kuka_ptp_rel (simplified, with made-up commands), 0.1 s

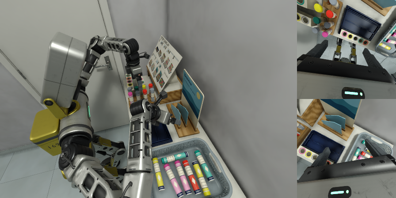R joints 115 60 -88 125 82 -78 34, 452 -190 281, 61 14 -78, 47 -86 21, 110. L joints 130 25 -99 91 -53 98 -114, 396 77 330, 0 0 -100, 0 -100 0, 110. Torso joints 375. Base. Camera 257 -520 791, 23 67 -70, 92 -39 -8

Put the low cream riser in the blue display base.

R: PTP_REL {A1 -0.28, A2 -0.08, A3 0.39, A4 0.41, A5 2.10, A6 -2.89, A7 2.23}
